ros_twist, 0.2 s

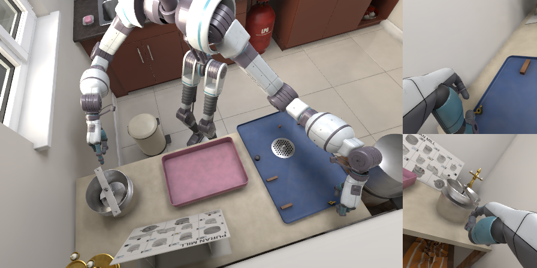R 656 -118 102, 22 14 -97, 83 50 26, 0, tips 45 96 117, 40 136 150, 8 50 80. L 270 954 57, -3 -1 -100, -91 -42 3, 16, tips 24 -32 133, 25 -84 135, 8 -54 93. Base. Camera 752 675 1113, -37 -35 -86, -56 83 -9

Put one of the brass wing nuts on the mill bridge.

right_twist: {linear: {x: 0.000, y: 0.000, z: 0.000}, angular: {x: 0.00, y: 0.00, z: 0.00}}
right_gripper: {position: 0.000}
right_thumb: {thumb_x: 0.000, thumb_y: 0.000, thumb_z: 0.000}
right_index: {index_x: 0.000, index_y: 0.000, index_z: 0.000}
right_middle: {middle_x: 0.000, middle_y: 0.000, middle_z: 0.000}
left_twist: {linear: {x: 0.029, y: 0.016, z: -0.002}, angular: {x: 0.04, y: -0.03, z: 0.00}}
left_gripper: {position: 0.019}
left_thumb: {thumb_x: 0.000, thumb_y: 0.028, thumb_z: 0.001}
left_index: {index_x: 0.002, index_y: -0.007, index_z: 0.001}
left_middle: {middle_x: 0.000, middle_y: 0.002, middle_z: 0.006}
cmd_vel: {linear: {x: 0.000, y: 0.000}, angular: {z: 0.00}}
